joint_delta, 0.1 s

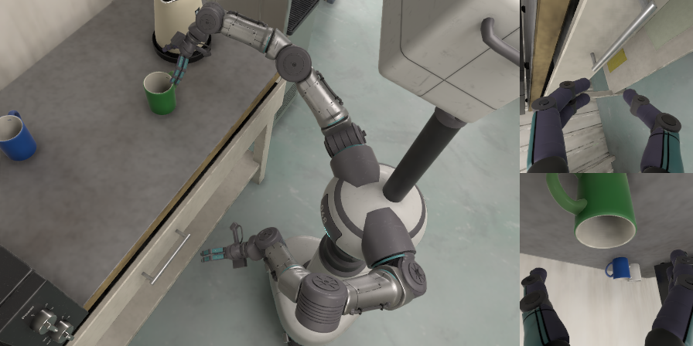R joints 149 44 10 40 -21 -67 -125, 424 -454 1010, 65 5 -76, -8 100 0, 83, tips 0 -57 92, 8 56 93, -8 56 93. L joints 121 11 50 115 37 57 -46, 410 4 822, 82 -19 -54, -57 -12 -81, 28, tips 0 20 96, 8 -19 97, -8 -19 97. Torso joints 160. Camera 443 351 1856, -18 -46 -87, -97 23 7

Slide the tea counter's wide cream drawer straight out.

R501500500502500501500500t500500500i500500500m500500500 L458501470487372483495501t500500500
